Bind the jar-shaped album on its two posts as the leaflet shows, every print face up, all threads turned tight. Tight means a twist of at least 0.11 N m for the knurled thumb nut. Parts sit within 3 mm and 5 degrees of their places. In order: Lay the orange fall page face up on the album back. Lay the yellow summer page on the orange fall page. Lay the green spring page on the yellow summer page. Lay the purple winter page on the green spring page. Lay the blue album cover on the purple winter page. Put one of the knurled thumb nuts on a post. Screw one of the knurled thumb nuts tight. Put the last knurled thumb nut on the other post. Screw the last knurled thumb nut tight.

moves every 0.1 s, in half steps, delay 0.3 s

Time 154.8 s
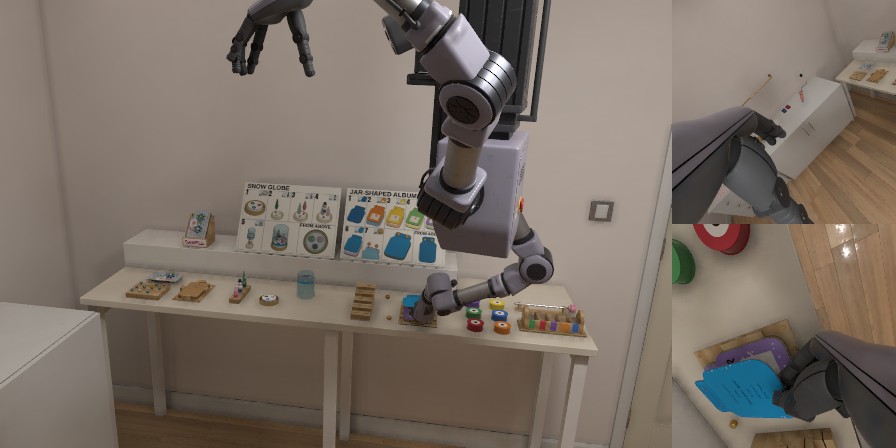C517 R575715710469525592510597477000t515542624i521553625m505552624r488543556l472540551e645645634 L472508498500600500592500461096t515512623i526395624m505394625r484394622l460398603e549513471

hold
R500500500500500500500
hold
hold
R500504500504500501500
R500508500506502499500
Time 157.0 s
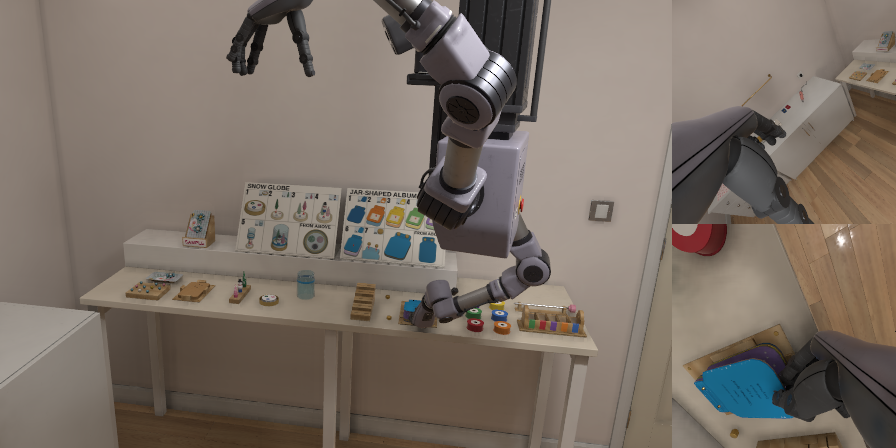C517 R575720710471523593504597477000t515542624i521553625m505553624r488543556l472540551e643646633 L472508498500600500592500461096t515512623i526395624m505394625r484394622l460398603e549513471

R499494504485500503500t500501499m500500499
R501498504481500502500t501498499i500504499m500504499
R501500504477500503500t501495499i501506500m500506499r500499503l500499503
R499502504474500505500t500493500i501506500m500507500r500499505l501498505
R500504502474500505500t500495501i500503501m500503501r500499506l501497506
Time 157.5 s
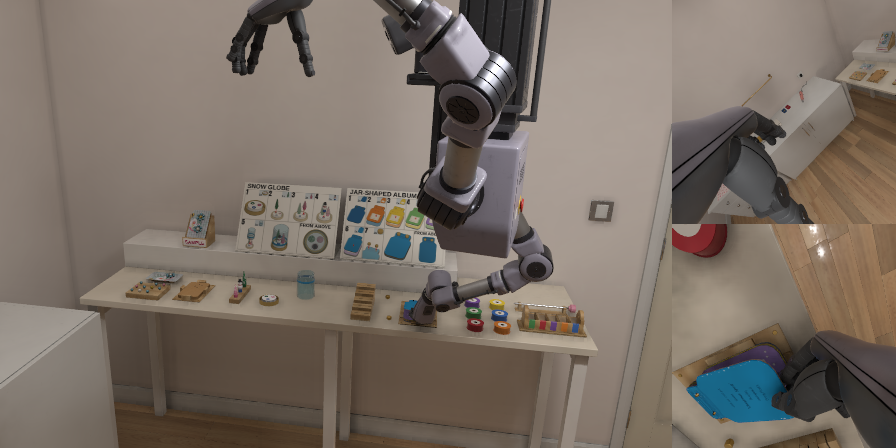C517 R576719710471534589502594465000t515540624i521555625m505554625r488543556l472540551e646644638 L472508498500600500592500461096t515512623i526395624m505394625r484394622l460398603e549513471

R500504500474500505500t499498501r500499506l500499505
R499504496479500504500r500499505l500500504
R497506487487500501500r500499504
R495504476
R494490470506500499500
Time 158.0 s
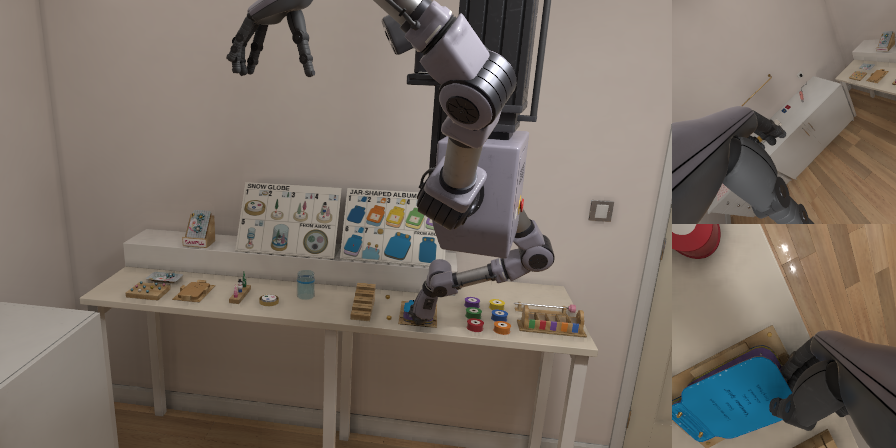C517 R576720711469552580498583445013t515533624i522561625m505561625r489541562l473537557e650640649 L472508498500600500592500461096t515512623i526395624m505394625r484394622l460398603e549513471

R496474472515500497500
R497454477521500496500
R496438481524500495500
R498442489517500497500
R499456496
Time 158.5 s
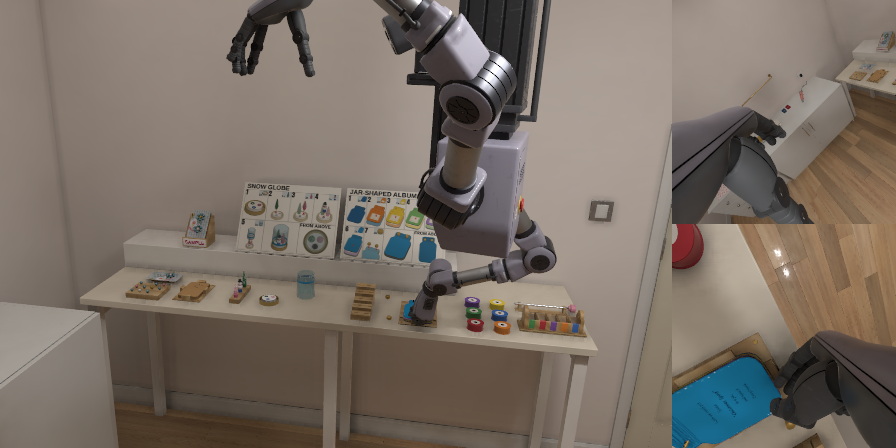C517 R574718705469552579499583445012t515533625i522561625m505560625r489540566l473538559e650641644 L472508498500600500592500461096t515512623i526395624m505394625r484394622l460398603e549513471

R502476502
R500492500
hold
hold
B500500499
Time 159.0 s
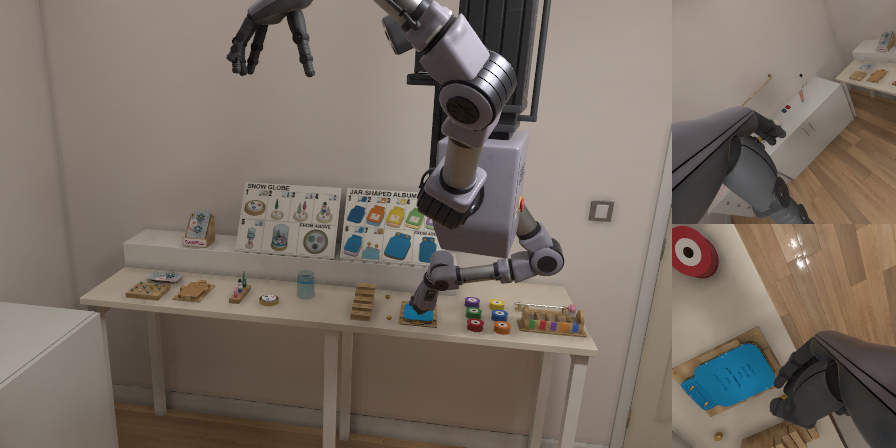C517 R574705703470543585500589454012t515533625i522561625m505560625r489540566l473538559e653639637 L472508498500600500592500461096t515512623i526395624m505394625r484394622l460398603e549513471

B504498491
B510494476
B517490458
B522487445
B526485436
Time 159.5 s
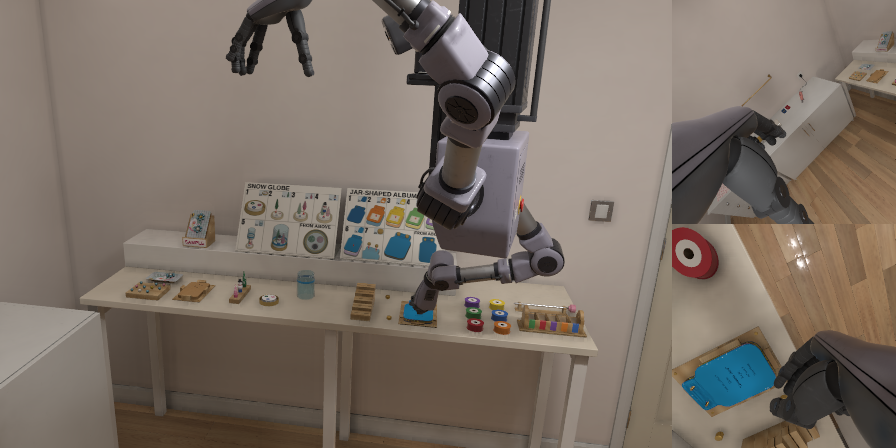C517 R575706703470543585500589454012t515533625i522561625m505560625r489540566l473538559e653639636 L471508499500600500592500461096t515512623i526395624m505394625r484394622l460398603e548513472

B527484433
B525484436
B522486444
B518489455
B512493471
